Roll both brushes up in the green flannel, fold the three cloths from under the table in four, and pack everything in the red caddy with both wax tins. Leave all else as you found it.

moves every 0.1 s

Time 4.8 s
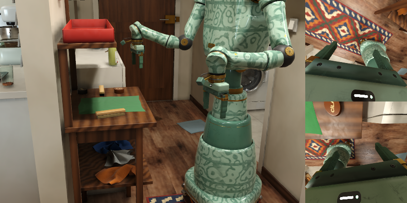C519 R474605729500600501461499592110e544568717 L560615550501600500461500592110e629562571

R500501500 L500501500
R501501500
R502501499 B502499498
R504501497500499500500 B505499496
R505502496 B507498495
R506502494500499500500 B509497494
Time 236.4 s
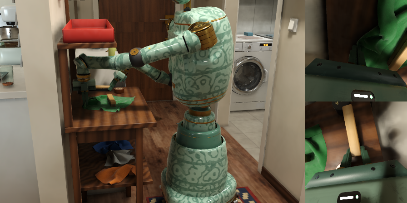C519 R433637709442581489481500598027e529625722 L413638639500600500598500519002e481572618

R500501500 L500501500
hold
hold
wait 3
L500501500500500500510
L500501500500500500505
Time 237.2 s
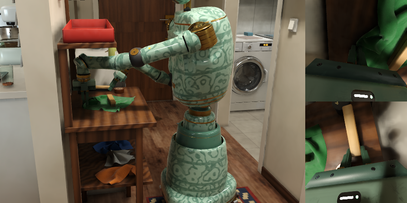C519 R433637709443581489481500598027e529625722 L413638639500600500598500519009e481572618

L500501500500500500503
hold
R500501500500500501510 L500501500500500500506
hold
R501500500500500500500
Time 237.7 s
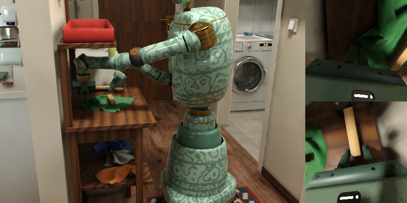C519 R433637709442581489481500598037e530625722 L413638639500600500598500519013e481572618

hold
hold
R500501500500500500491
hold
hold
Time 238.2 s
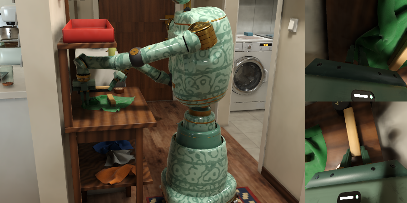C519 R433637709442581489481500598028e529625722 L413638639500600500598500519013e481572618

R501501500500500500512 L500500500500500500505
hold
hold
R500499500 L501500500
R501497500 L501499500500500500504
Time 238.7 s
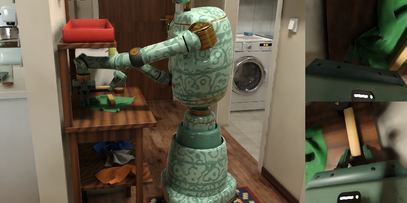C519 R433637709442581489481500598040e529625722 L413637639500600500598500519022e481572618

R502493500 L501497499
R502490500 L501494499
R502488500 L501492499
R503487501 L501491499500500500504
R503487501 L502491499
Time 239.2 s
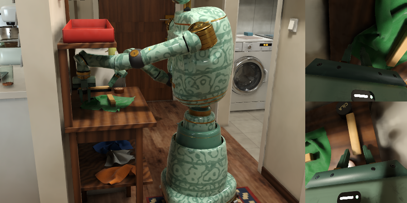C519 R434631710442581489481500598040e527625723 L413634638500600500598500519026e481573615

R502489500e492500508 L502492499
R501493499502496499500 L502494498
R499496497506490498500 L502495498500500500503
R497497493509485497500 L502496499
R494497489509484497497 L503497499
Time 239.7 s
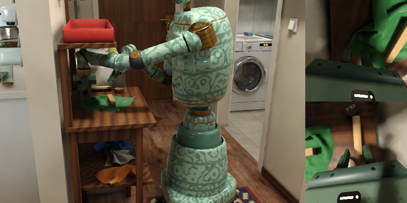C519 R433627708447584488467492594039e520625730 L414630637500600500598500519029e482574611

R492498485509484497500 L504497498
R491498482510484497500e466491514 L505497498500500500504
R490498480510483496500e464489513 L506497499
R489499479509483496500e465487508 L506497499
R489499479509484497500 L505498498
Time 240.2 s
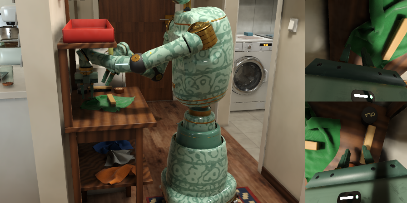C519 R428626698456589489440480578037e504620735 L417628637500600500598500519033e483577607

R490499479510484497500 L505499498500500500503
R492499481510484497500 L505499498
R493500483509484497500 L505499499
R494500486507484496500 L505500499
R495500488506484495500 L504501499
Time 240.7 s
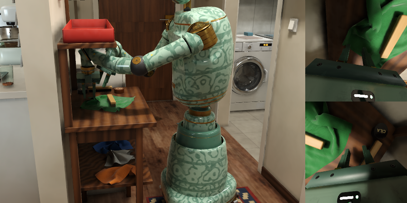C519 R423625689465593493420474554037e490613734 L419627636500600500598500519036e484579604

R496501490505485495500 L504501499
R496501490504486495500e483487500 L504501498
R496501490504486495500e485488498 L504501498
R497502491504486496500e488491493 L503501499
R498503491504486496500e490492491 L503501500
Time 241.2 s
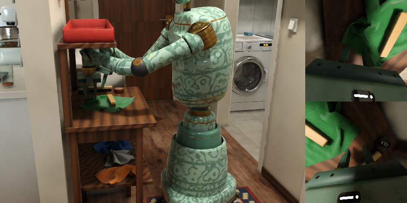C519 R421626685475597493407478529037e482607733 L421627635500600500598500519036e485581602

R497502492504487496500 L503500499
R497502493504488496500 L503500499
R498502494504488496500e491492491 L503501499
R498502494503489496500e493493490 L503501499
R499503494503489496500
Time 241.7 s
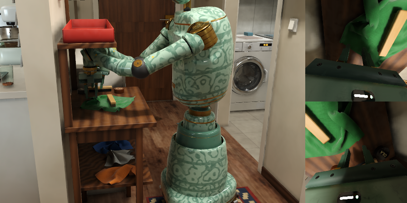C519 R420627681484599495401485507037e478603728 L422627635500600500598500519036e486582601

R499503496503490497500 L502501499
R500503496503491497500e495495493 L502501500
R499502497503492497500e495495492 L502501499
R500502497503492497500 L502501499
R500502498502494498500
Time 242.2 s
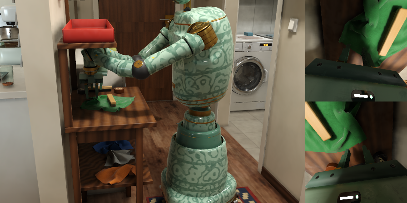C519 R419628679491600498401491491037e475600725 L423627634500600500598500519036e486582600

R500501499
L501500500
hold
hold
R504501501 L503501500
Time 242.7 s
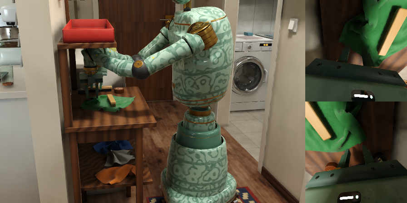C519 R419628679491600498401491490037e474600725 L423627634500600500598500519036e486583600

R509500501500499500497 L507501500500500500503
R515500502500498499500 L510501500500499500500
R518500502500497499500 L512501501
R520501503501497499500 L513501501500499500500
R522501503501497498500 L514501500500499500504
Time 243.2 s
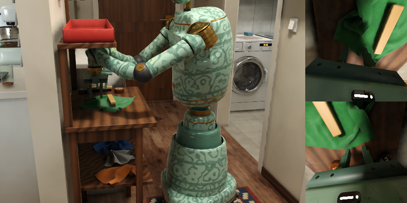C519 R426628680492600499401492486034e476602729 L428627634500600500598500520039e488585596

R524500502500496498500 L516501501500498500500
R525500502500496498500 L517501501
R526501502501497499500 L517502501500499499500
R527501503501497499500 L517502500500499499504
R528501502500497499500 L518502501500498499500
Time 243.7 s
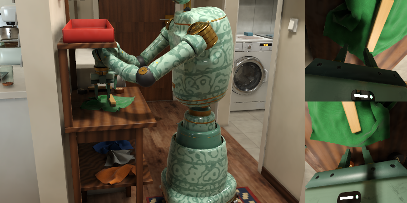C519 R441627681494600499402494479034e478603736 L437628635500600500597500523047e492588590

R528501501500497500497 L520502502500498500500
R528501501500497500497 L521502502500498500500
R527501500500497499500 L522504501500498500500
R527501500500497499500 L519505501500498499500
R527501500501497499500 L514506502500498499500
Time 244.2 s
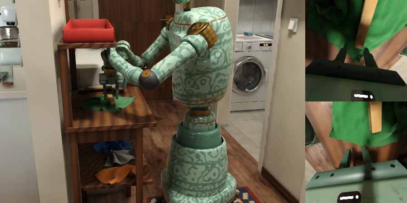C519 R453627681494600499403494475031e481605742 L446629635500600500597500526047e495591584

R525501501501496499500 L508507501
R523502501500496498500 L503509500
R522503500500496497500 L501512500
R521504500501496497500 L500514500
R518503500501496498500 L500514500e506510505
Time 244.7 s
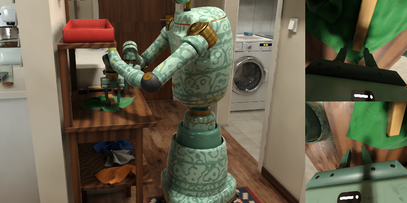C519 R466628681498600500406498467031e481605745 L448634636500600500596500527047e497593584

R516503500500497498500 L500513500
R511502500500498498500 L500510500
hold
L500502500
hold
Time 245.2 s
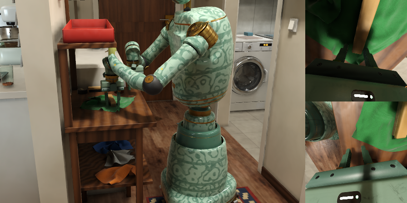C519 R470629681500600500406500465031e482605746 L448637635500600500596500527047e499596586

R501501500 L501501500500500500495
R501501499
R501502497 L501501500500500500493
R502502496
R502502495 L500501501500500500492
